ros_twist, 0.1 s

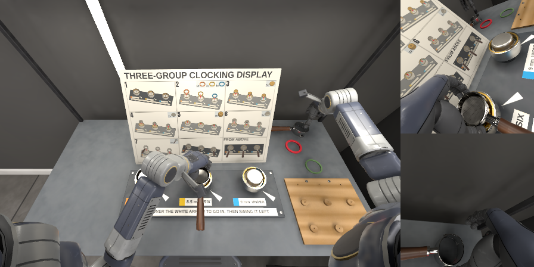R 621 -489 85, 0 0 -100, 86 -51 0, 83, tips 15 -2 125, 24 96 126, 6 96 126, -10 40 66, -21 39 60. L 356 2 78, -3 -4 -100, -77 64 0, 63, tips 23 -8 124, 22 -87 125, 4 -84 125, -10 -43 56, -22 -42 51. Base. Head 0 53. Camera 108 -1 658, 60 0 -80, 0 -100 0

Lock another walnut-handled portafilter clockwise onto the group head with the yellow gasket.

right_twist: {linear: {x: 0.006, y: -0.006, z: -0.111}, angular: {x: 0.01, y: 0.01, z: 0.08}}
right_gripper: {position: 0.083}
right_thumb: {thumb_x: 0.000, thumb_y: 0.000, thumb_z: 0.000}
right_index: {index_x: 0.000, index_y: 0.000, index_z: 0.000}
right_middle: {middle_x: 0.000, middle_y: 0.000, middle_z: 0.000}
right_ring: {ring_x: 0.000, ring_y: 0.000, ring_z: 0.000}
right_little: {little_x: 0.000, little_y: 0.000, little_z: 0.000}
left_twist: {linear: {x: 0.001, y: -0.001, z: 0.010}, angular: {x: 0.00, y: 0.00, z: 0.00}}
left_gripper: {position: 0.067}
left_thumb: {thumb_x: 0.000, thumb_y: 0.016, thumb_z: 0.000}
left_index: {index_x: 0.000, index_y: -0.019, index_z: 0.000}
left_middle: {middle_x: -0.001, middle_y: -0.016, middle_z: 0.000}
left_ring: {ring_x: 0.000, ring_y: 0.000, ring_z: 0.000}
left_little: {little_x: 0.000, little_y: 0.000, little_z: 0.000}
cmd_vel: {linear: {x: 0.000, y: 0.000}, angular: {z: 0.00}}
head: {pan: 0.00, tilt: 0.00}
